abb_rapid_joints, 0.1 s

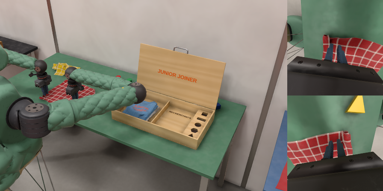R joints 83 26 -94 117 82 -86 -3, 599 56 38, -2 0 -100, -100 -8 2, 13. L joints 104 65 -119 131 84 -75 -20, 561 302 38, -2 0 -100, 100 7 -2, 13. Torso joints 602. Base. Camera -533 -1178 1172, 70 43 -56, 52 -85 0
T_ROB_R: MoveAbsJ [83.0,25.9,-94.0,116.7,82.0,-86.4,-3.2], vmax, fine, tool0;
T_ROB_R: g_MoveTo 12.7;
T_ROB_L: MoveAbsJ [103.5,65.0,-118.8,131.1,84.0,-74.5,-20.4], vmax, fine, tool0;
T_ROB_L: g_MoveTo 13.4;
Set_torso [602.0];
Set_base [0.0,0.0,0.0];

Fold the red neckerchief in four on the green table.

T_ROB_R: MoveAbsJ [81.7,25.9,-94.9,116.3,80.0,-85.5,-3.3], vmax, fine, tool0;
T_ROB_R: g_MoveTo 12.2;
T_ROB_L: MoveAbsJ [101.6,64.7,-119.2,130.6,81.9,-73.2,-19.9], vmax, fine, tool0;
Set_base [0.0,0.2,0.0];
